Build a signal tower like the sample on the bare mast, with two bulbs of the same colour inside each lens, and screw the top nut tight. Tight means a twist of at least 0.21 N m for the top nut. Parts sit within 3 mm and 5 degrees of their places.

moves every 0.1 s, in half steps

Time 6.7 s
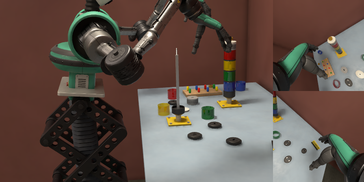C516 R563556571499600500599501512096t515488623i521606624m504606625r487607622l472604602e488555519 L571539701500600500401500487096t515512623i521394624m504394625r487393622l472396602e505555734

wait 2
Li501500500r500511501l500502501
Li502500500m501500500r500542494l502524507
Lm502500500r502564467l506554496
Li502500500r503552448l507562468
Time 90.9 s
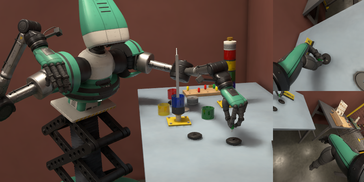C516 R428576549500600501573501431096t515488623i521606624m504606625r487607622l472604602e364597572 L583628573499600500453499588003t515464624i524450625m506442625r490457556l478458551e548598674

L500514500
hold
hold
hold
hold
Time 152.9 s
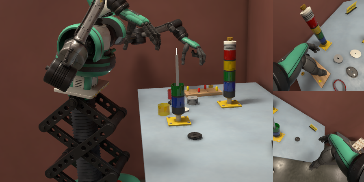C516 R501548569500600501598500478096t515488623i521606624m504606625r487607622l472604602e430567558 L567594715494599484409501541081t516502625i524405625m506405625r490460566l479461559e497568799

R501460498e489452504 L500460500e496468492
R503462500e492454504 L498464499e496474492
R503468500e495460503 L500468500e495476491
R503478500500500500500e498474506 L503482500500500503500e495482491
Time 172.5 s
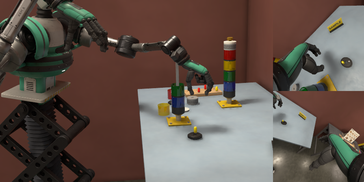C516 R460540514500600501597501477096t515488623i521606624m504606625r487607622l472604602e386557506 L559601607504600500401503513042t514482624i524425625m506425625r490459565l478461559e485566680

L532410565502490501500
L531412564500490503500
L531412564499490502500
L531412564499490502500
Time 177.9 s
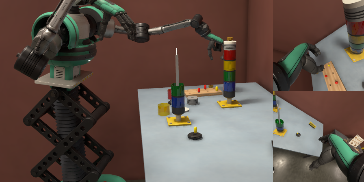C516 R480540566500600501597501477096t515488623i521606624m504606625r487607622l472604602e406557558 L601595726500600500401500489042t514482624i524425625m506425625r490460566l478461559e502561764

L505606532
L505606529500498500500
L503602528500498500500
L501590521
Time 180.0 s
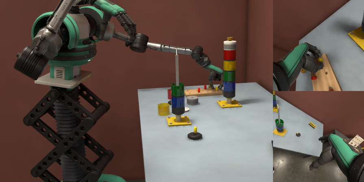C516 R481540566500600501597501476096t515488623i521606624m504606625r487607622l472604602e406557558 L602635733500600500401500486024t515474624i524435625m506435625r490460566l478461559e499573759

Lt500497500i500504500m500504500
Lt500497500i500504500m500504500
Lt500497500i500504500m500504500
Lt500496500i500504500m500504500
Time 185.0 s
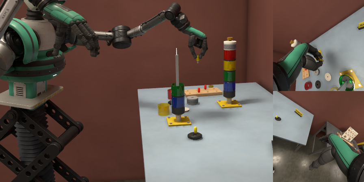C516 R455540493500600501597501477096t515488623i521606624m504606625r487607622l472604602e382557487 L562573640500600500401500486005t516465624i524446625m507445625r490458556l478458551e478556693

B494446500
B495450500
B495454501
B495459500
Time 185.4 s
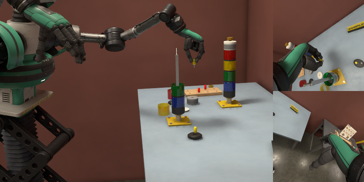C516 R449540474500600501597501477096t515488623i521606624m504606625r487607622l472604602e375557468 L555573621500600500401500486005t515466624i524446625m506446625r490457556l478458551e471556673

B496464500
B497470500
B498476501
B498483500
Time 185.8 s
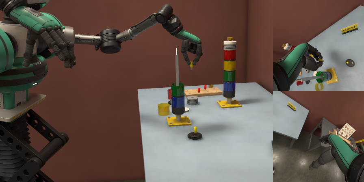C516 R445540463500600501597501477096t515488623i521606624m504606625r487607622l472604602e371557455 L551573610500600500401500486005t515466624i524446625m506446625r490457556l478458551e467556661

B499490500
hold
hold
hold
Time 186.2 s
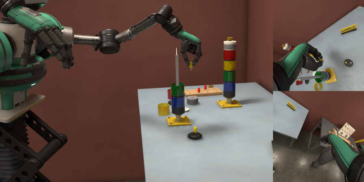C516 R444540462500600501597501477096t515488623i521606624m504606625r487607622l472604602e370557453 L551573609500600500401500486005t515466624i524446625m506446625r490457556l478458551e466556659

hold
hold
hold
hold
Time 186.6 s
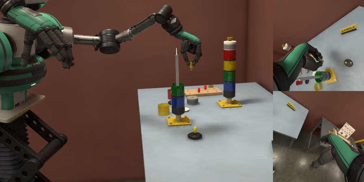C516 R444540462500600501597501477096t515488623i521606624m504606625r487607622l472604602e370557453 L551573609500600500401500486005t515466624i523446625m506446625r490457556l478458551e466556659

hold
L499516492
L498536480
L498566465
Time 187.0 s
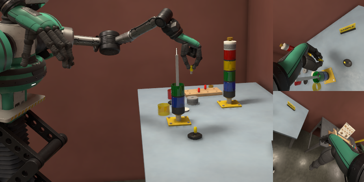C516 R444540462500600501597501477096t515488623i521606624m504606625r487607622l472604602e370557453 L551578607500600500401500486005t515466624i523446625m506446625r490457556l478458551e466557658

L498586455
L496600448
L496602445
L494604447
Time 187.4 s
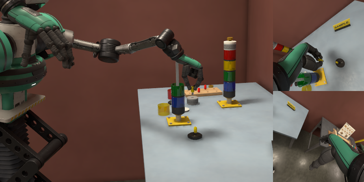C516 R444540462500600501597501477096t515488623i521606624m504606625r487607622l472604602e370557453 L550598596500600500401500486005t515466624i523446625m506446625r490457556l478458551e465565653

L496602448m500503499e496534466
L496604448e496530463
L496600451500502500500
L496592463
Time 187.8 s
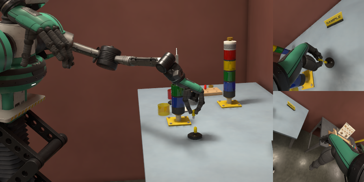C516 R444540462500600501597501477096t515488623i521606624m504606625r487607622l472604602e370557453 L549619586499600500401499486005t515466624i524446625m506445625r490457556l478458551e465572645

L498578480
L499556492
L498534499
L500514500
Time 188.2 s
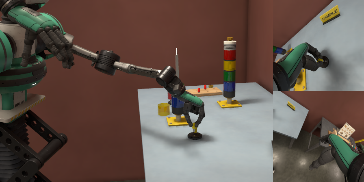C516 R444540462500600501597501477096t515488623i521606624m504606625r487607622l472604602e370557453 L549629584499600500401499487005t515466624i524446625m506445625r490457556l478458551e463576641

hold
hold
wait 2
L498506496500500497500
L496510492502500494500
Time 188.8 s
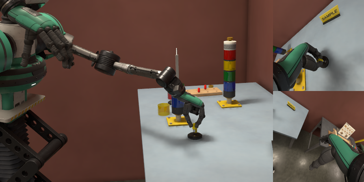C516 R444540462500600501597501477096t515488623i521606624m504606625r487607622l472604602e370557453 L549630584500600500401500486005t515466624i524446625m506445625r490457556l478458551e463576641

L495512491504500495500
L498510493
L500508497501500498500
L500506500501500498500
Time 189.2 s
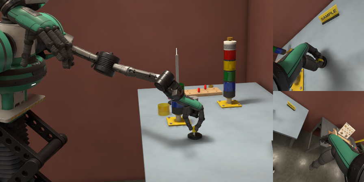C516 R444540462500600501597501477096t515488623i521606624m504606625r487607622l472604602e370557453 L549632582503600502401503486005t515466624i524446625m506445625r490457556l478458551e463577640

hold
L502502501
L502502501
L502504501
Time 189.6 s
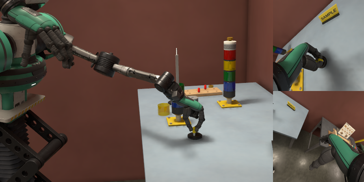C516 R444540462500600501597501477096t515488623i521606624m504606625r487607622l472604602e370557453 L549633583503600502401503486005t515466624i524446625m506445625r490457556l478458551e463578639

L500504500
L500504500
hold
hold
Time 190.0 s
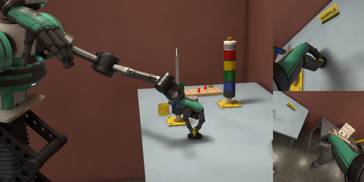C516 R444540462500600501597501477096t515488623i521606624m504606625r487607622l472604602e370557453 L549634583503600502401503486005t515466624i524446625m506445625r490457556l478458551e462578639

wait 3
L500506500t500494499m500504498
L499510502
L499510502
hold
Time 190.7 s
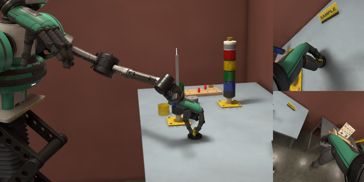C516 R444540462500600501597501477096t515488623i521606624m504606625r487607622l472604602e370557453 L549635583503600502401503486005t515466624i523446625m506445625r490457556l478458551e462578639

L500500500
hold
hold
L500498500500498500500t500496499i500502499m500502499
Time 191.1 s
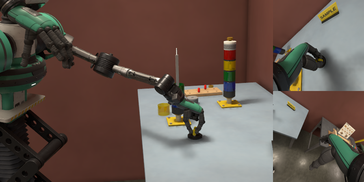C516 R444540462500600501597501477096t515488623i521606624m504606625r487607622l472604602e370557453 L549635583503600502401503486005t515466624i523446625m506445625r490457556l478458551e462578639

Lt500500499i500501500m500501500
Lt500501500i500499500m500499500
L500500500500502500500t500502500i500498500m500498500
L500500500500500500500t500502500i500497500m500497500
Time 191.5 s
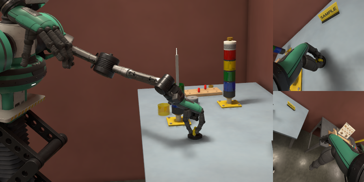C516 R444540462500600501597501477096t515488623i521606624m504606625r487607622l472604602e370557453 L549635583503600502401503486008t515468624i524445625m506444625r490457556l478458551e462578639

Lt500503500i500496500m500497500
Lt500507500i500489500m500491500r500502503l500501503
L500498500500502500500t500504500r500503504
L500488500i500493500m500493500r500502506l501502506
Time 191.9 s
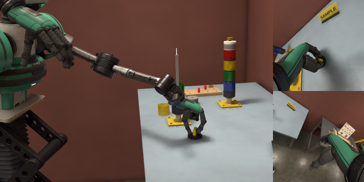C516 R444540462500600501597501477096t515488623i521606624m504606625r487607622l472604602e370557453 L549635583503600502401503486022t515473624i524436625m506437625r490459558l478459553e462578639

L499476502l500501504
L499456502l500500503
L500446500r500500502l500500502e510480513
L500452500r500500502
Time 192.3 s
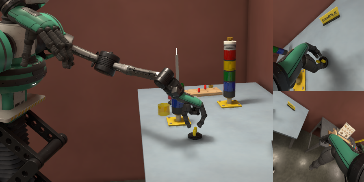C516 R444540462500600501597501477096t515488623i521606624m504606625r487607622l472604602e370557453 L549628583503600502401504487024t515473624i524434625m506434625r490459563l478460557e463576641

L500468500r500500502
Lr500500502l501500501
L500494500r500500502
hold
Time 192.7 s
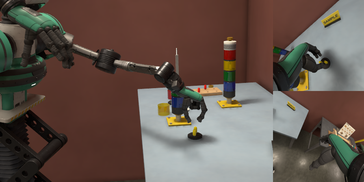C516 R444540462500600501597501477096t515488623i521606624m504606625r487607622l472604602e370557453 L549624583503600502401503487024t515473624i524434625m506434625r490460565l479460559e464575641

Ll500501501
hold
Lt500501501i500498501m500501500
Lt500509502i499488502m500507496
Lt500522502i497474502m499519478
Lt500532499i494469499m499521461
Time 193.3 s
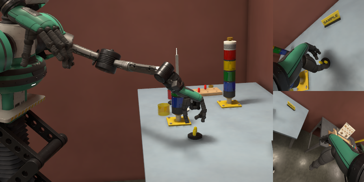C516 R444540462500600501597501477096t515488623i521606624m504606625r487607622l472604602e370557453 L549624583503600502401503487040t515487626i522415628m506448612r490460566l478461560e464575641

Lt501530497i495473496m500515460
Lm501504473
Lt500509498i496493498m501500487
Lm501500494
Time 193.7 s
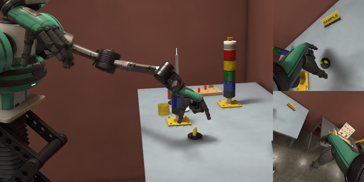C516 R444540462500600501597501477096t515488623i521606624m504606625r487607622l472604602e370557453 L549624583503600502401503487071t515512623i516394624m506456576r490460566l478461560e464575641

Lm500500497
hold
L500498503497498500500t500495502i500509502
L501498506493496499500t500489502
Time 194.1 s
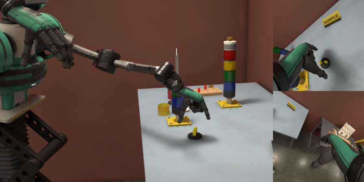C516 R444540462500600501597501477096t515488623i521606624m504606625r487607622l472604602e370557453 L549623583503600501401503486067t515510624i515399625m506456574r490460566l478461560e464575642

L500498510484490497500t500489501i500509501
L499498514475486495500t500495500
L498498519468482495500
L496498520467482494500
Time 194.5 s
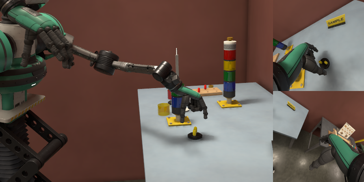C516 R444540462500600501597501477096t515488623i521606624m504606625r487607622l472604602e370557453 L549623585507598484403502475056t515502625i515405625m506456574r490460566l478461560e462577647

L498500519467482494500t500501499
L496502517468482492500i500503500
L496506517466480491500t500494501i500508501m500500498r500500498l501499498
L496508517468480489500t500499500i500502500m501500500r500501500l501500500
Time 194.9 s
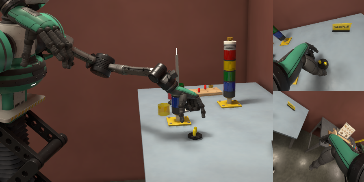C516 R444540462500600501597501477096t515488623i521606624m504606625r487607622l472604602e370557453 L549624588516592463407501462052t515500625i515410626m506456573r490460565l479461559e456582655

L497514516470482489500t500499500i500497500m500500501r500500501e473518530
L497522513478486490500m500500501r500500501l500500501
L497526510483490492500
L497526503
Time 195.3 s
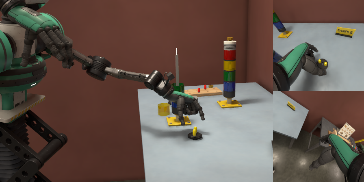C516 R444540462500600501597501477096t515488623i521606624m504606625r487607622l472604602e370557453 L549628590525584452411500454054t515501625i515406626m506456574r490460566l479461559e451586660

L500520500
hold
L500502500
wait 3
L500514500499498502500t500497500i500504500
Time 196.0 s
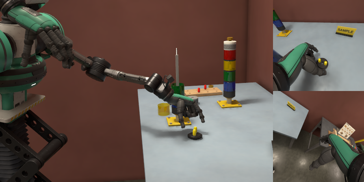C516 R444540462500600501597501477096t515488623i521606624m504606625r487607622l472604602e370557453 L549630590526584452411500454054t515501625i515406626m506456574r490460566l479461559e451587660

L500528500
L498540499
L500540497t500499500i500502500
L502538494t500494500i500507500m500500497r500500498l500500498
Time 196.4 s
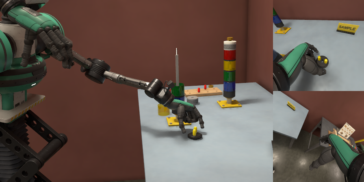C516 R444540462500600501597501477096t515488623i521606624m504606625r487607622l472604602e370557453 L549637590525584452412499453050t515498625i515410626m506456574r490460566l479461559e450589657

L505528491t500501500i500501500m500501500r501500500l500501500
L505520491t500496500i500504500m500500499r500500499l500500499
L503514493t500502500i500496500m500500502r500500501l500500501
L501508498
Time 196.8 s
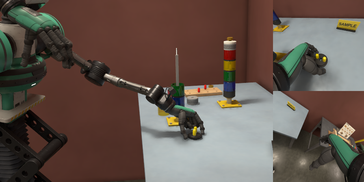C516 R444540462500600501597501477096t515488623i521606624m504606625r487607622l472604602e370557453 L550641588525584452412500453045t515495625i515413626m506457573r490460565l478461559e450590654

Li500496500m500500501
Lt499502499i500497499
L500504500i500499500
Lt499496500i500505500m500500499r500500499l501500499
Lt499490500i500512500m500500497r500500497l501500497
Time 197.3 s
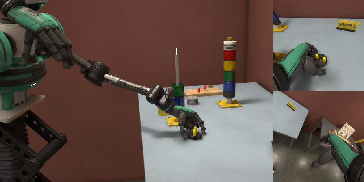C516 R444540462500600501597501477096t515488623i521606624m504606625r487607622l472604602e370557453 L550642588526584452412500453048t516497624i516410625m506456574r490460566l479461559e450590654

Lt499486500i500515500
Lt499486499i500514499m500500497r500500497
Lt499486499i500513499m500500497r500500497l501500498
Lt500487499m500500497l501499498
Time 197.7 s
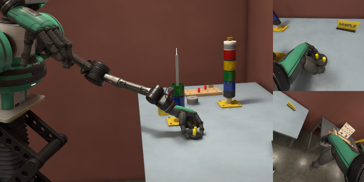C516 R444540462500600501597501477096t515488623i521606624m504606625r487607622l472604602e370557453 L550642588526584452412500453035t516488624i515420625m506456570r490460562l479461556e450590654

Lt500487499i501513499m500500497r500500497l500499498
Li501514498m500500497r500500497l500500498
Lt500486498m500500497l500500498
L499494502m500500497r500499497l500499498
L497476500
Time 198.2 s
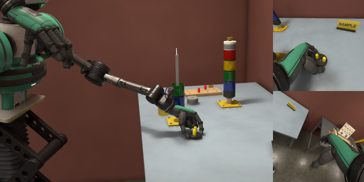C516 R444540462500600501597501477096t515488623i521606624m504606625r487607622l472604602e370557453 L550641588525584452412500453034t516488624i515420625m506456565r490460558l479460552e450590654

L495438503m500499497l500499499e507480523
L488406508500498500500e508470538
L468396523500496500500r499499499l500499499
L445406536500494500500
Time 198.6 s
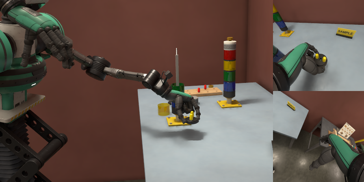C516 R444540462500600501597501477096t515488623i521606624m504606625r487607622l472604602e370557453 L545624591527584452413500451035t515488624i515420625m506455563r490459557l478458551e450586661

L432416546500492500500
L428418547500492500500r500498499
L427418549500492503500
L427420549500492503500e472456567
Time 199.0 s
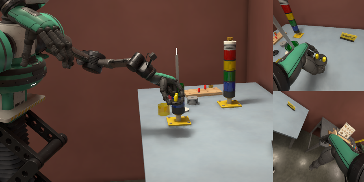C516 R444540462500600501597501477096t515488623i521606624m504606625r487607622l472604602e370557453 L531607601530584454416500446035t515488624i515420625m506455563r490457556l478458551e444581675

L427422549500492503500
L429422550500492500500
L430420551500492500500
L436418554502492501500
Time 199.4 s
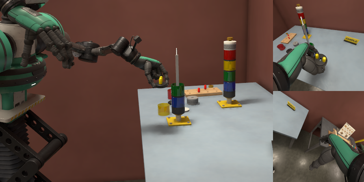C516 R444540462500600501597501477096t515488623i521606624m504606625r487607622l472604602e370557453 L517591611533583456420500441035t515488624i515420625m506455563r490457556l478458551e438571688

L448416561500492503500
L462414569500490503500
L481416577502490501500
L500418582502490501500
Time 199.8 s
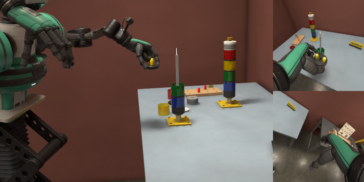C516 R444540462500600501597501477096t515488623i521606624m504606625r487607622l472604602e370557453 L511575625536584459424500435035t515488624i515420625m506455563r490457556l478458551e429554698

L519424585500492500500
L535428585500492500500
L547430579500492500500
L556434568500492500500
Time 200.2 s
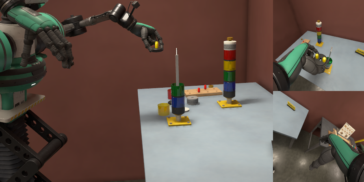C516 R444540462500600501597501477096t515488623i521606624m504606625r487607622l472604602e370557453 L518560642538584460428500431035t515488624i515420625m506455563r490457556l478458551e422540702

L561452536500492500500e560576474
L561472501
L549486478
L529496477
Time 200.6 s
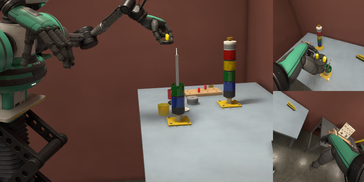C516 R445540462499600501597501477096t515488623i521606624m504606625r487607622l472604602e370557453 L529555643538584461429499429035t515488624i515420625m506455563r490457556l478458551e435554695

L511498486
hold
hold
hold
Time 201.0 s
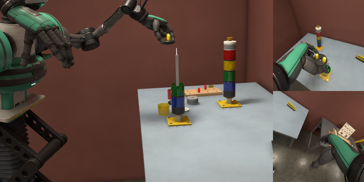C516 R444540462500600501597501477096t515488623i521606624m504606625r487607622l472604602e370557453 L530555642539584462429500429035t515488624i515420625m506455563r490457556l478458551e438556693

hold
hold
hold
hold
